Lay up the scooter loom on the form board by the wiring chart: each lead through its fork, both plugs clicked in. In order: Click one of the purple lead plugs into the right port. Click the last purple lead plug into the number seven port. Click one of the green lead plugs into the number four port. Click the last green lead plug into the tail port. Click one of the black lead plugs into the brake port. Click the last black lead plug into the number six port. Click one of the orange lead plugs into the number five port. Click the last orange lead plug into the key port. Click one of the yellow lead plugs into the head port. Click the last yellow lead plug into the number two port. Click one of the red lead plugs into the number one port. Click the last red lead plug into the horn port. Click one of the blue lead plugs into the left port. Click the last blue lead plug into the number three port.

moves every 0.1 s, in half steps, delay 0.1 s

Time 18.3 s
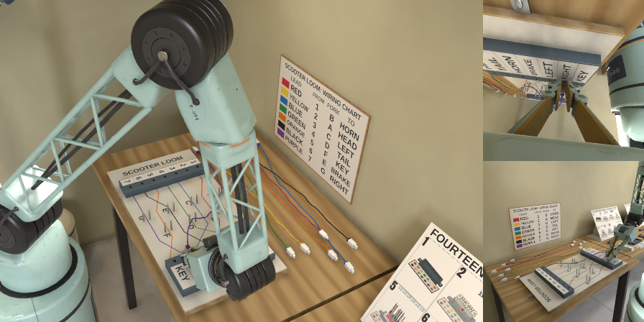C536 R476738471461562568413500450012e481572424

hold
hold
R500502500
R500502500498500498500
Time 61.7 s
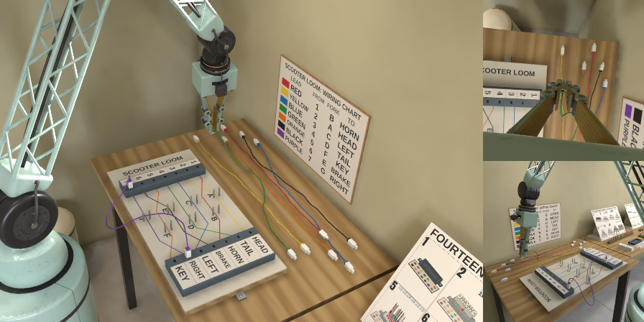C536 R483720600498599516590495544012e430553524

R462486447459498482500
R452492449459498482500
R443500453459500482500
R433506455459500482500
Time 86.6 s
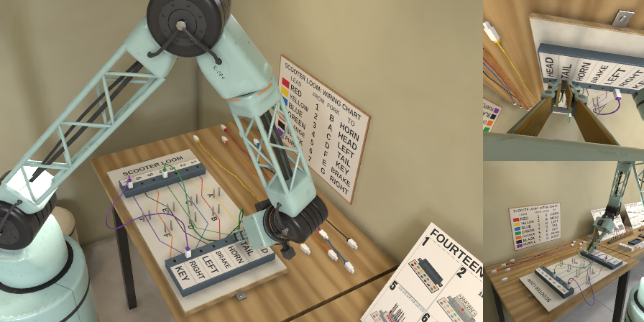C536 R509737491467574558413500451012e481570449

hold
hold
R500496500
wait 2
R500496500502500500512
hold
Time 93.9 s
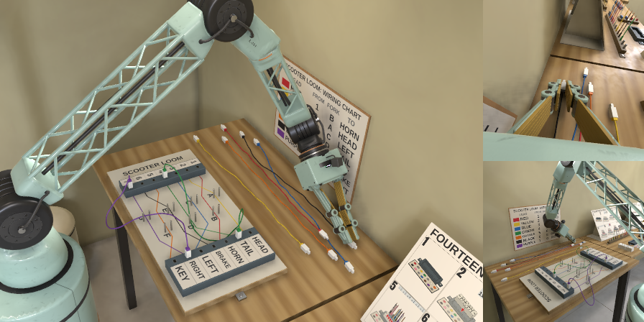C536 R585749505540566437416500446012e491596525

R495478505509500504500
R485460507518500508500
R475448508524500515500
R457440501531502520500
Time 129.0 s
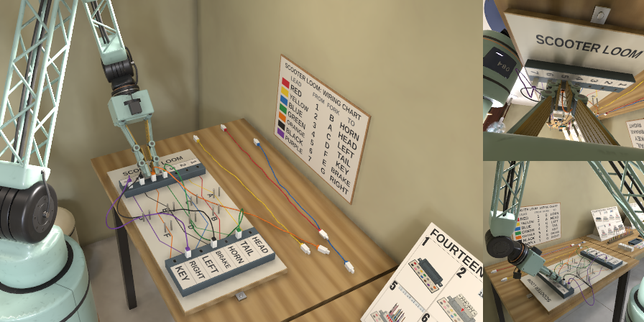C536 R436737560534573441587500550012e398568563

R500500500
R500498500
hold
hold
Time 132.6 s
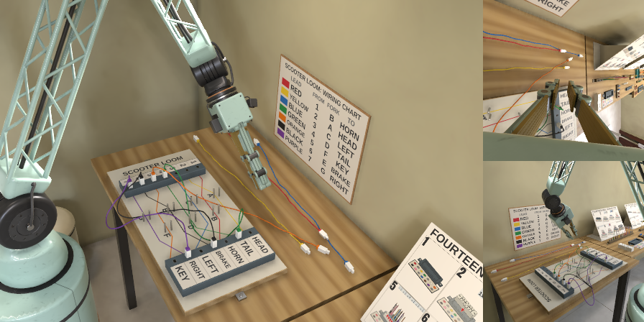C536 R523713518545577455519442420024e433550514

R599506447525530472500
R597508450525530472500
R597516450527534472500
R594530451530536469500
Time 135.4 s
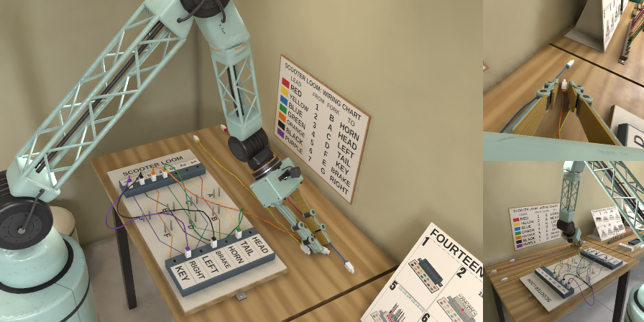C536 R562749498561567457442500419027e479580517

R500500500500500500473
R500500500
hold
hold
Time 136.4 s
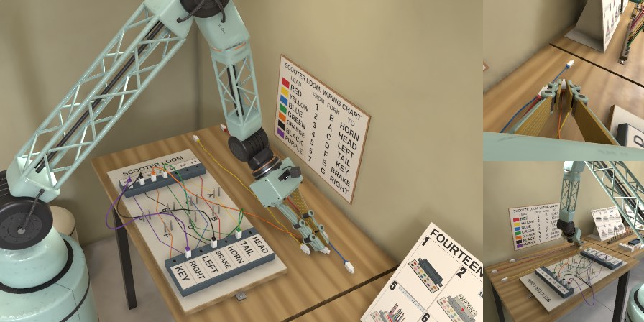C536 R562748498560567457442500419012e479579517

R493448497508500510500
R489428498513500513500
R487412497516502517500
R483406496514502519500
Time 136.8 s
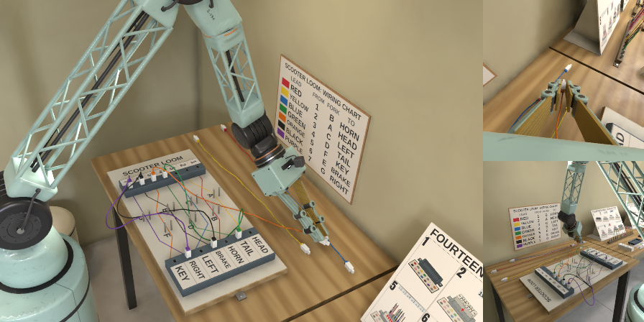C536 R561738498556573461442501419012e469569509

R483410496514502519500
R481414496514502517500
R480416494514502517500
R476420495514500517500
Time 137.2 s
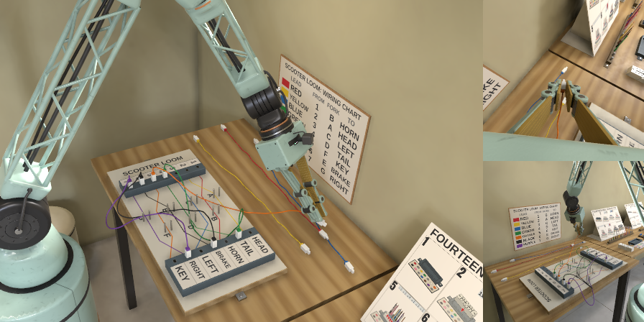C536 R557718497546583468441502419012e453554496

R473420490514500517500
R466418487514502519500
R461416482515502521500
R452416476517502523500
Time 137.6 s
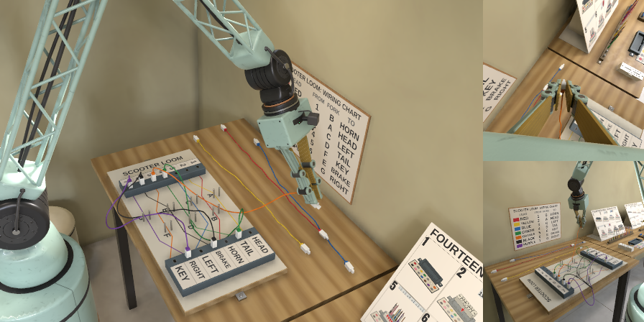C536 R551701495536590477440503420012e438545485

R442418468518502525500
R435422463518502525500
R430428460518502527500
R425436455516502527500
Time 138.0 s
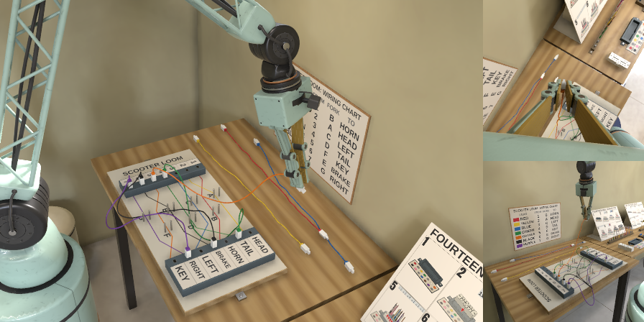C536 R539684489523597488439504421012e423539475

R422442454516502527500
R419448450514502526500
R417454447514502526500
R412458446514502528500
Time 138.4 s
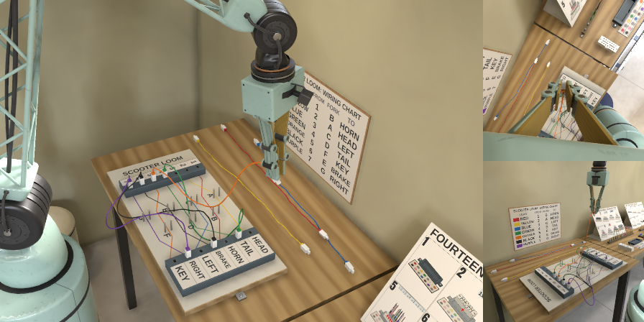C536 R523671479508600500438505422012e411535467

R412468446515502530500
R410480444515500530500
R408492445515500530500
R406502443515500530500
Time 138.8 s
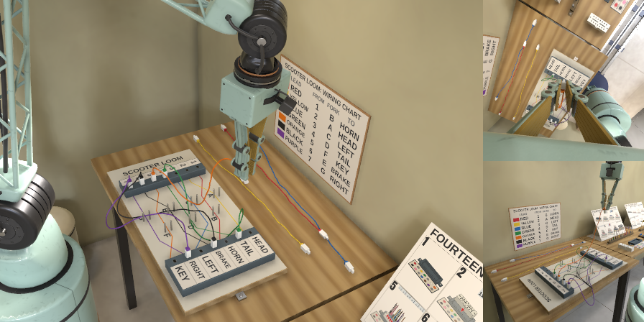C536 R505664468493599512437505423012e403534462

R406514445512500528500
R413522448510500528500
R420524454509500525500
R434524461507500521500
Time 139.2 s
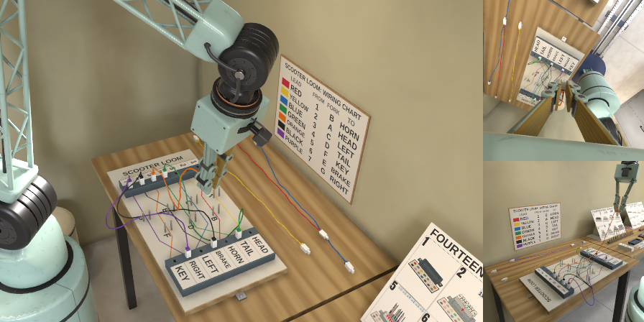C536 R486666457477594524435504424012e402534458

R446520471506498517500
R463514480503498514500
R477508487500498510500
R489504494
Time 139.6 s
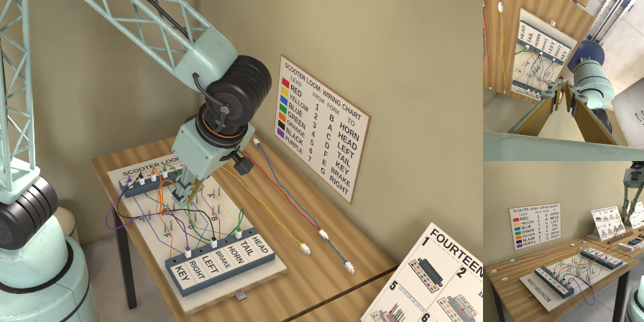C536 R475670450468590530435502424012e404534455

R498502498
hold
hold
hold
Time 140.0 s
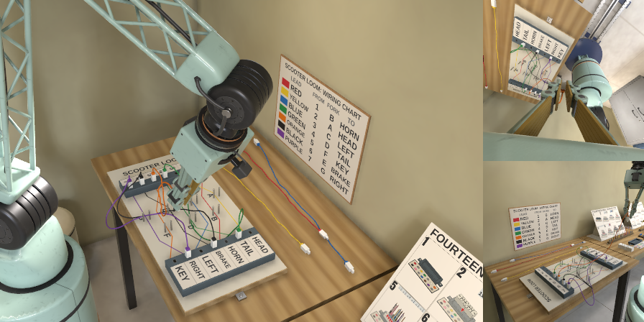C536 R474670450466589529436500424012e405534455

hold
R500502500
R502506502500502500500
R503510503500504500500
R505512505500504500500
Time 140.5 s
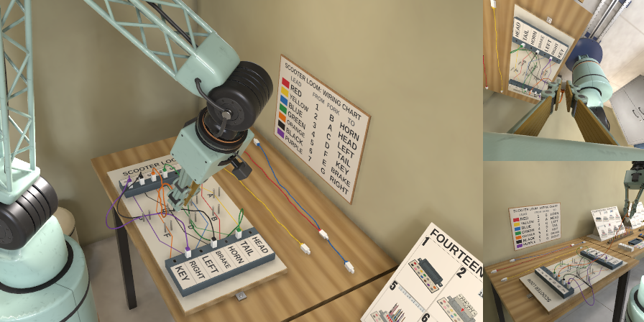C536 R474671450466589530435500424012e406534454

R505512505500504500500
R505512505500504500500
R503510503500504500500
R502508502
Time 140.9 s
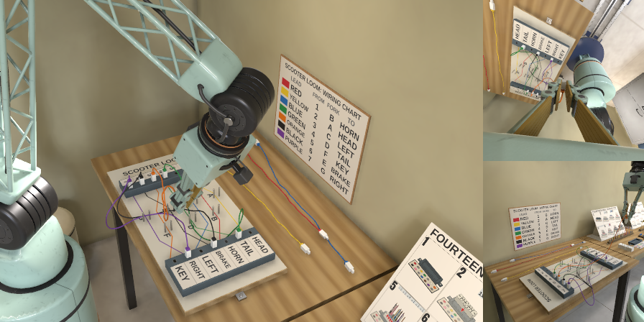C536 R475674451466589530433500426012e408535454

hold
hold
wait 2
R497506507
R495512513
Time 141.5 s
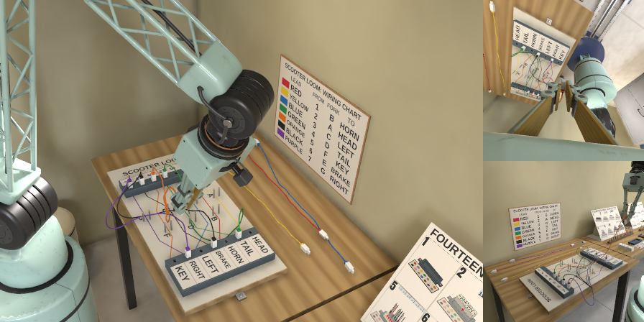C536 R475674451467589531432500427012e408535454

R493520522
R492524528
R488532539
R485540544
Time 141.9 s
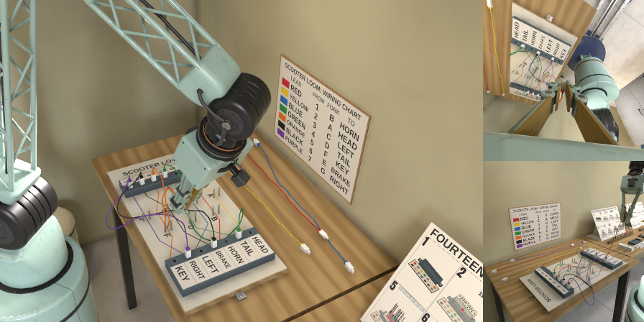C536 R474678455466589530432499426012e409535455

R483542545502496498500
R484542538501490496500
R483542533501484496500
R485540524501480496500
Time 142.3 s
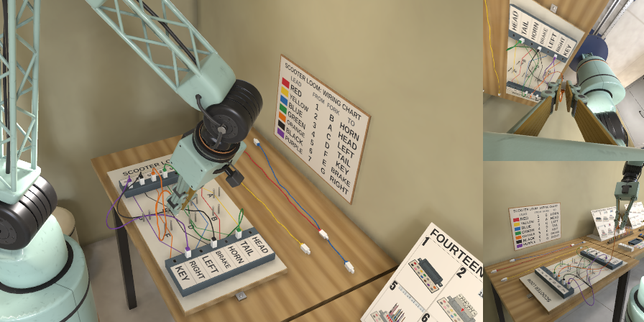C536 R470687464465589529435499424012e411535457

R485542514499474494500
R485542507499470494500
R486552501500476498500
R489562496500484502500
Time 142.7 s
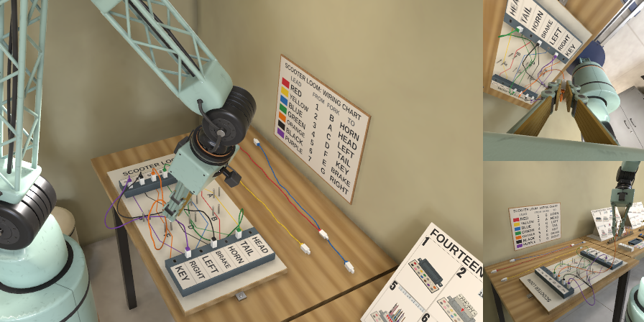C536 R467696468463590521451500413012e415536459

R492570493503496505500
R494570491506506507500
R499570488506518507500
R504566489506528509500
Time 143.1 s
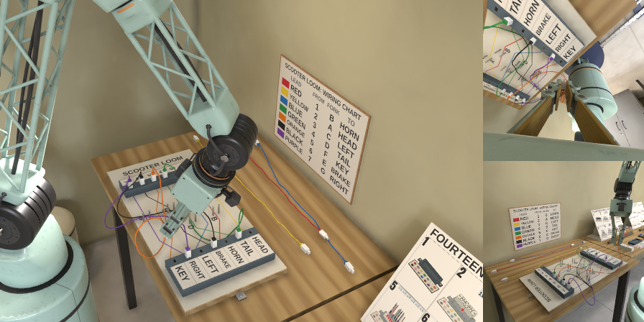C536 R465711467458588522455501411012e431541457

R508556490506532509500
R510546492508534507500
R509536496508536507500
R510532498508536507500
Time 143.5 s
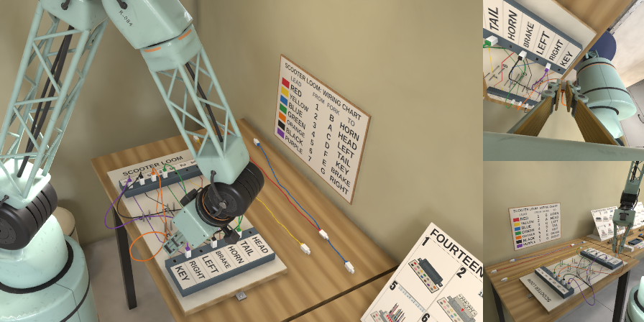C536 R466723465457583536437501423012e448549447

R509530502508534508500
R506528507508532508500
R502522510508526507500
R500516508507520505500
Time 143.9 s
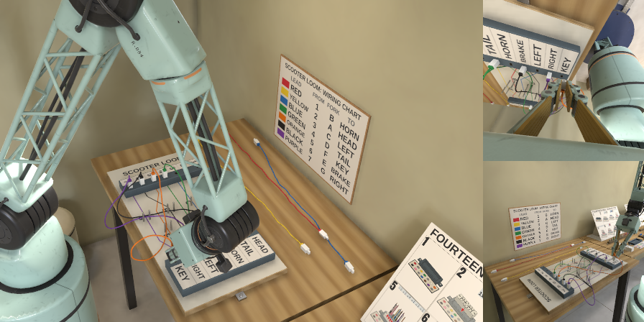C536 R468730465463577551419500441012e457555436

R498512509505514503500
R496510509502508502500
R497504507500504500500
hold
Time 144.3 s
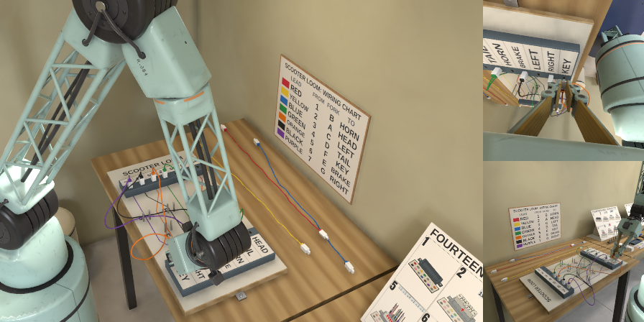C536 R467733467466574558413500450012e460558432

R500500500
hold
hold
R500506500502500500500
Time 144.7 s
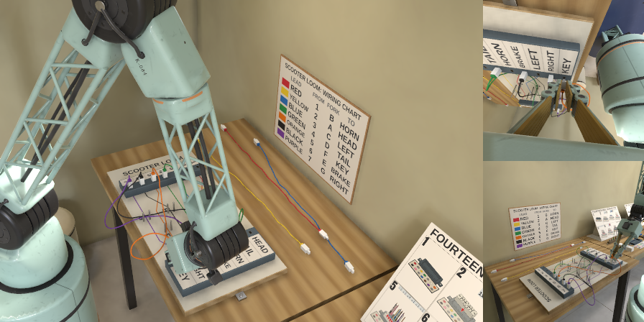C536 R467733467467574558413500451012e460558432

R500512500
R500516500502500502500
R500514500
R500514500
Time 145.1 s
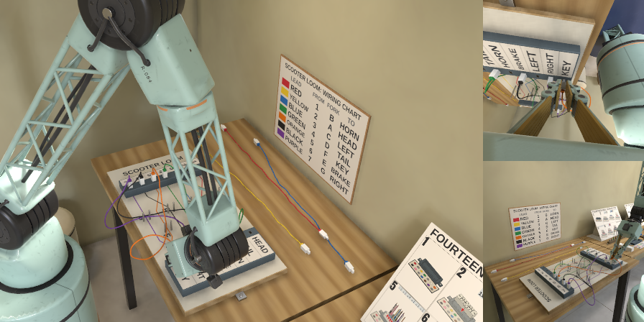C536 R467735468467573559413500451012e463560430

R500516500498500498500
R500518500
R500518500
hold
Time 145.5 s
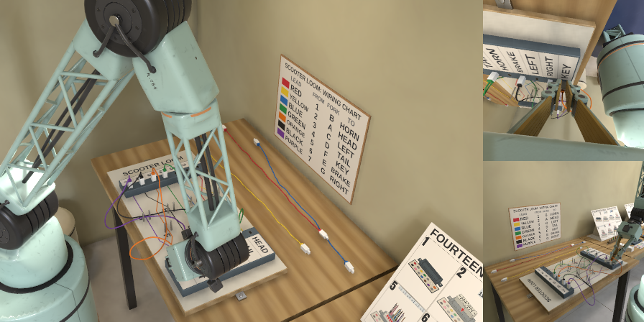C536 R467737467466573560413500451012e465562429

R500510500
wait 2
R498506502
R500504502
R500500502
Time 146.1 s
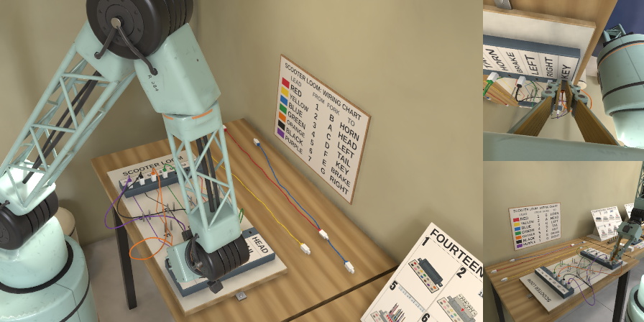C536 R467737467466573560413500451012e465562429

R500498500
hold
hold
R500498500500500500512
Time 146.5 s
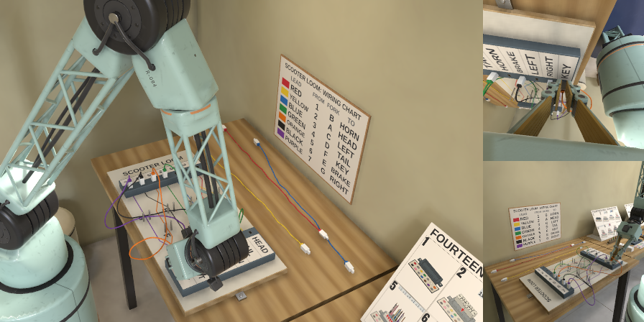C536 R467737467467574559413500451012e464561430

hold
hold
hold
R501496496
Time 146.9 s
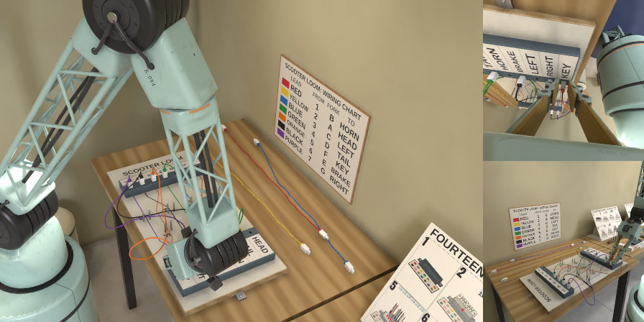C536 R467737467467574559413500451024e464561430

R506486489
R511468483
R512452481
R510450481498500500500
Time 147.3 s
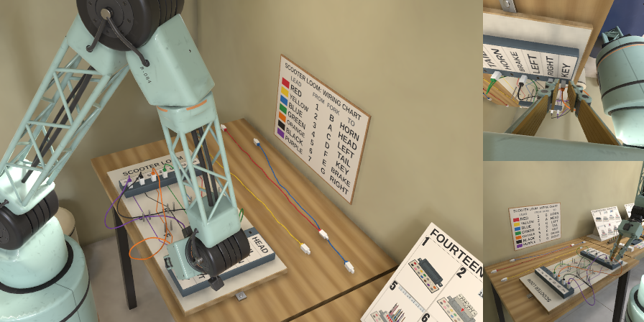C536 R469734465467574559413500451024e461559430

R506460489495500497500
R502466498490500494500
R500460502486498493500
R509448504481498490500
